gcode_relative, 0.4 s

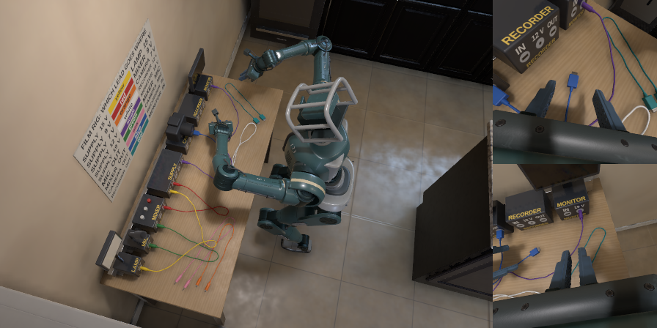R 442 -331 981, 61 0 -79, -1 -100 0, 12. L 499 -120 858, 28 -65 -70, -92 -39 0, 60. Base. Camera 138 848 2429, 10 -44 -89, -97 -25 2

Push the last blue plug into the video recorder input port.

T2 G91 G1 X13.5 Y-27.5 Z-40.1 A0.0 B0.1 C-1.1 S35.7
